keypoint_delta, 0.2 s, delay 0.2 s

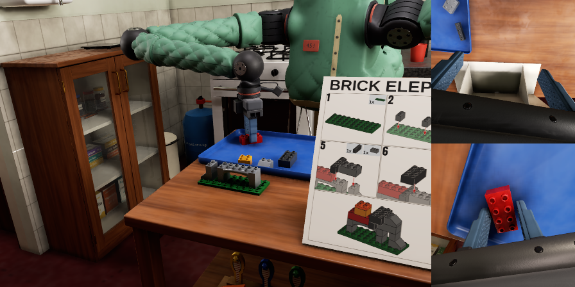R 80 375 1086, 0 100 0, 19 0 -98, 39. L 484 81 760, 0 100 0, 80 0 -60, 110. Camera 400, -2 34 94, 100 7 0

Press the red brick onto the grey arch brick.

R500502500504499480496499519 L500500500
